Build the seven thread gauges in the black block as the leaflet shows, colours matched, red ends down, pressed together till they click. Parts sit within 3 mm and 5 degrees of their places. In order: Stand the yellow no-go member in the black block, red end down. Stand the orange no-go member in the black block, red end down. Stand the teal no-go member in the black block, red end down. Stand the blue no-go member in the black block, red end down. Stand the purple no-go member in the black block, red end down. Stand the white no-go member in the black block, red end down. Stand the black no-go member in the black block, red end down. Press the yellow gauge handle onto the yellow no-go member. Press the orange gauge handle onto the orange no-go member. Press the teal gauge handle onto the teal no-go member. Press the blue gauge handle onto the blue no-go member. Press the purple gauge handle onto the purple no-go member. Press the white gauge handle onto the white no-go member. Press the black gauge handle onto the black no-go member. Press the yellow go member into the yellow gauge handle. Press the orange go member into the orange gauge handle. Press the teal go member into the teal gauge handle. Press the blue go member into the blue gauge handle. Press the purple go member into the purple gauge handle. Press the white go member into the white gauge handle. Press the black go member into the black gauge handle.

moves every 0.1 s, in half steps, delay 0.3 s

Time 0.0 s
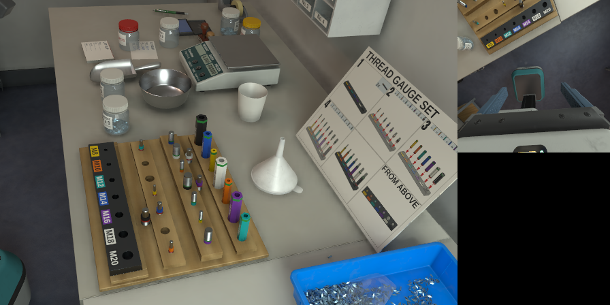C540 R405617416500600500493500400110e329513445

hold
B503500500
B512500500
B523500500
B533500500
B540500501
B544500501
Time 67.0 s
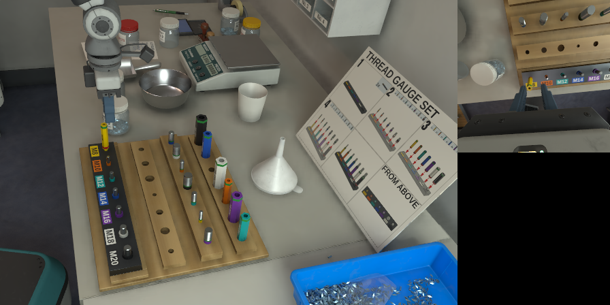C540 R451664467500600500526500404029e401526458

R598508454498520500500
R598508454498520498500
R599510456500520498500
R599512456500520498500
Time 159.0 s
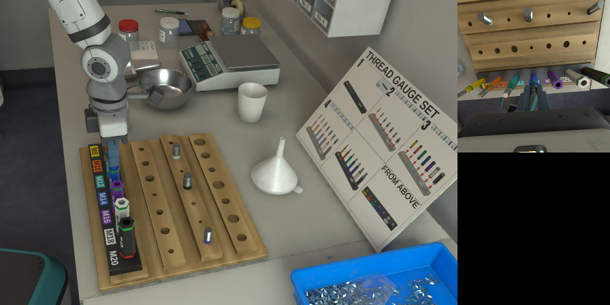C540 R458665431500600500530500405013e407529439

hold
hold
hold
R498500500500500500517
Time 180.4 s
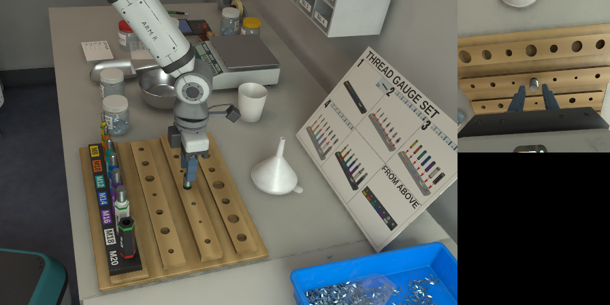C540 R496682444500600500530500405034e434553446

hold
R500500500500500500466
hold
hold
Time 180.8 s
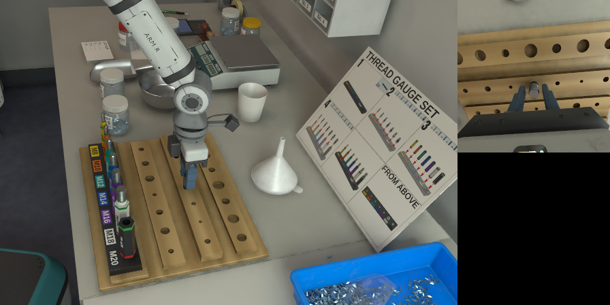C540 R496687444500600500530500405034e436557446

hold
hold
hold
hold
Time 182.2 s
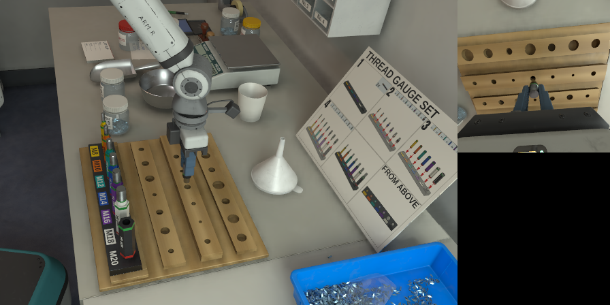C540 R495676442500600500530500405019e431550445

R459452415
R459454415
R457456416
R456460414
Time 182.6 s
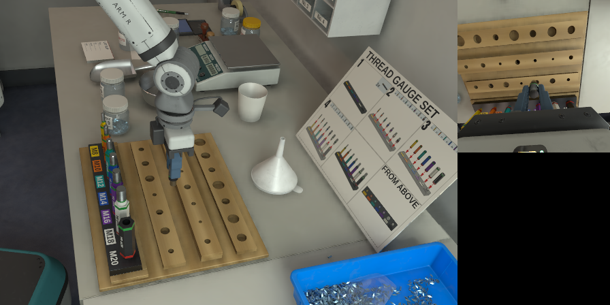C540 R487666427500600500530500405019e422541437

R456466412
R461476415
R464488427
R476504451
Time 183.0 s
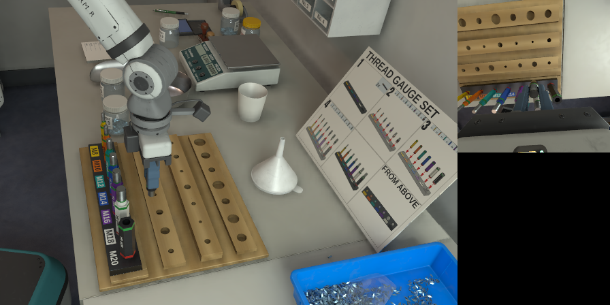C540 R478657409500600500531500405019e413535429

R488514476
R495512493
R498504498
hold
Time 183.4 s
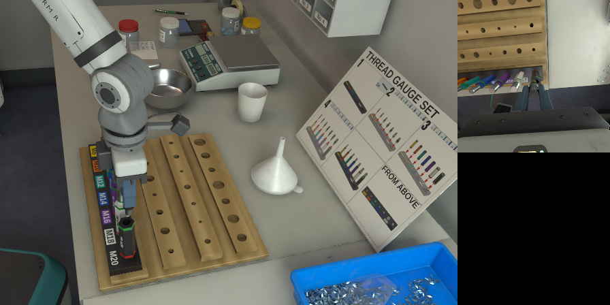C540 R471654394500600500530500405019e408533422

hold
hold
R500500500
R500502498
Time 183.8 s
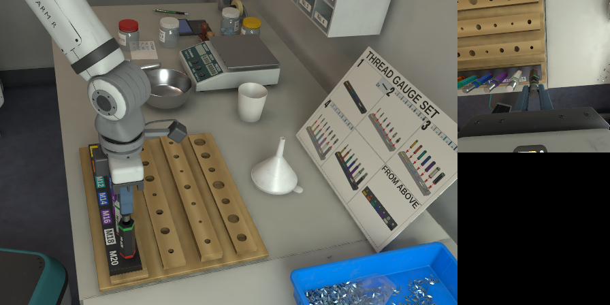C540 R470656393500600500530500405019e409534422

R500506498
R500510500
R500512500
R500512500
R500510500
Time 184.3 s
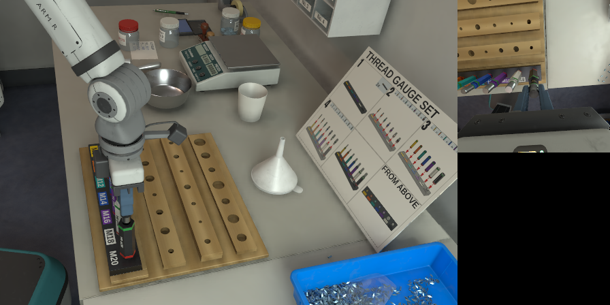C540 R470657393500600500530500405019e409534421

R498510500
R500510500
R500512500
R500510500
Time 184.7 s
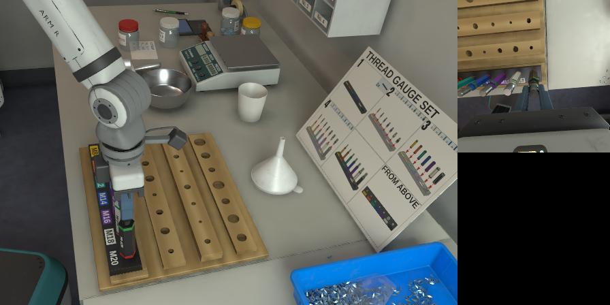C540 R470660393500600500530500405019e410535421

R500510500
R500510500
R500514500
R500518500
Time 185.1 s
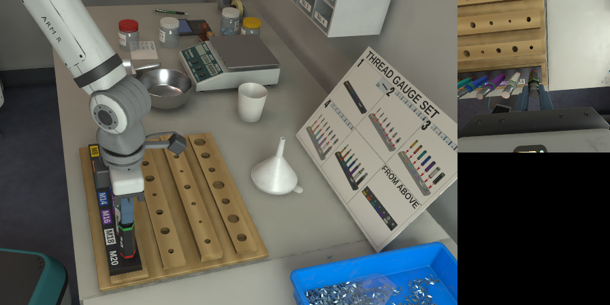C540 R470662393500600500530500405019e412536420

R498518500
R500498500
hold
hold
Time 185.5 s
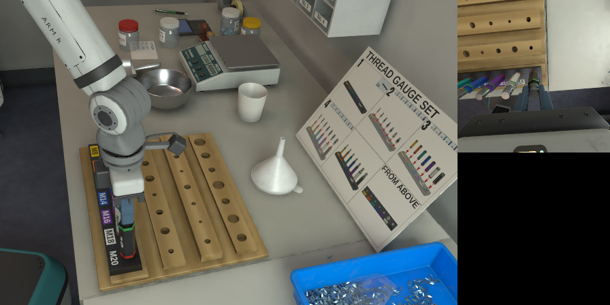C540 R470662393500600500530500405019e412537420

hold
hold
hold
R498500500500500500512
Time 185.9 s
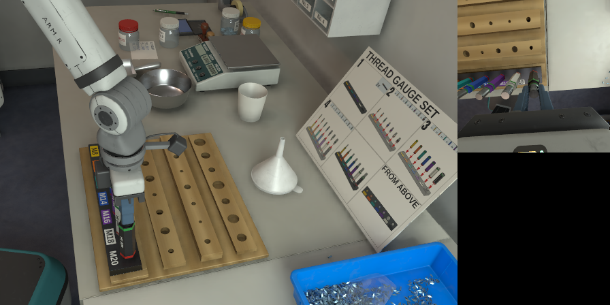C540 R470662393500600500530500405019e412536420

hold
hold
hold
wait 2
R500484500
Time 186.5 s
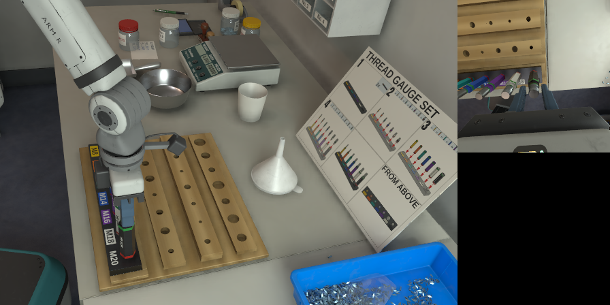C540 R470662393500600500530500405031e412536420

R498466498500500500509
R488438490
R475416480500500500523
R463408469
R458418466500500500513
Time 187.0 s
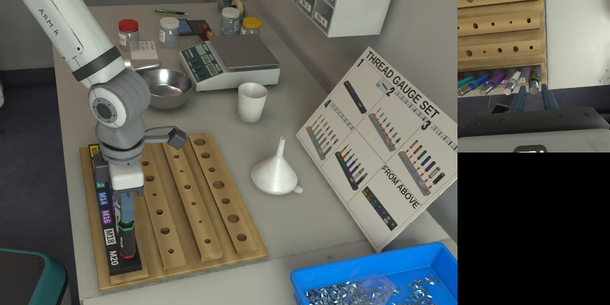C540 R470658392500600500530500405033e410535421

R465444469
R477470479
R488490490
hold
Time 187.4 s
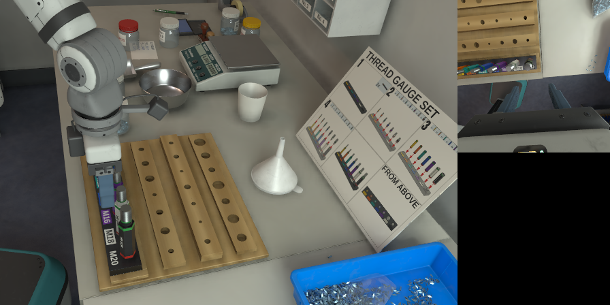C540 R462640386501600500530499405060e398527423

hold
hold
hold
hold
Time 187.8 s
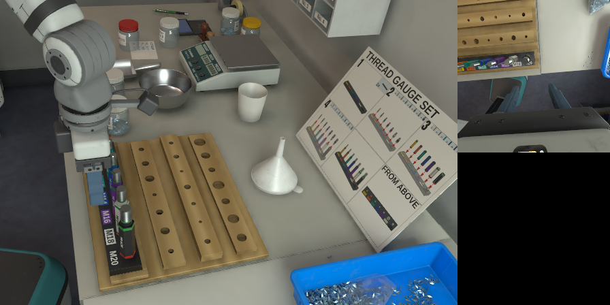C540 R460638384500600500530500405060e394525423

hold
hold
hold
hold
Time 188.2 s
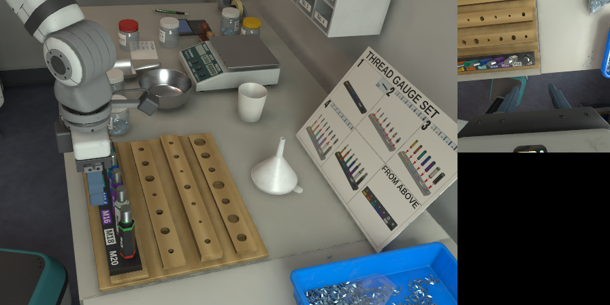C540 R460638384500600500530500405060e395525423

hold
hold
hold
hold
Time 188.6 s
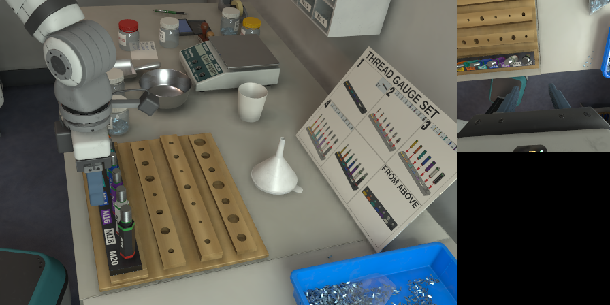C540 R460638384500600500530500405060e395525423

done
